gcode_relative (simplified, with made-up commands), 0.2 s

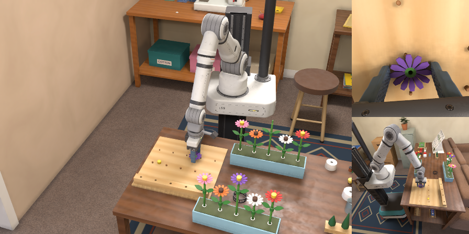R 503 -128 25, -1 0 -100, 99 -16 -1, 58. Base. Camera 1943 80 1279, -80 -16 -58, -18 98 -3

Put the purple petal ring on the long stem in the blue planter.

G91 G1 X1.8 Y2.2 Z15.7 A0.0 B0.0 C0.0 S56.3
